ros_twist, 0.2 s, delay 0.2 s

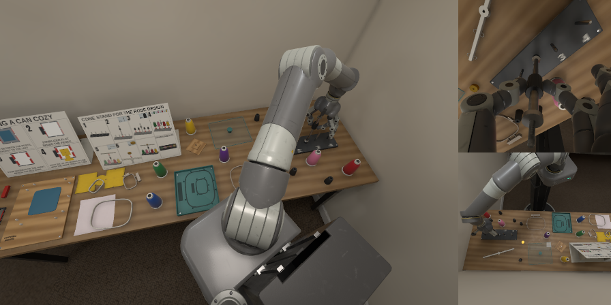R 272 -640 177, 2 4 -100, -94 -34 -3, 21, tips 0 -23 176, 30 94 177, 0 21 178, -30 94 176. Base. Head -36 58. Camera -5 115 980, 43 -31 -85, -59 -81 0

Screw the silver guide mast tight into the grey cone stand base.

twist: {linear: {x: 0.000, y: 0.000, z: 0.000}, angular: {x: 0.04, y: 0.12, z: -2.09}}
gripper: {position: 0.006}
thumb: {thumb_x: 0.000, thumb_y: -0.007, thumb_z: 0.002}
index: {index_x: 0.000, index_y: 0.000, index_z: 0.000}
middle: {middle_x: 0.000, middle_y: 0.013, middle_z: 0.004}
ring: {ring_x: 0.000, ring_y: 0.000, ring_z: 0.000}
cmd_vel: {linear: {x: 0.000, y: 0.000}, angular: {z: 0.00}}
head: {pan: 0.00, tilt: 0.00}
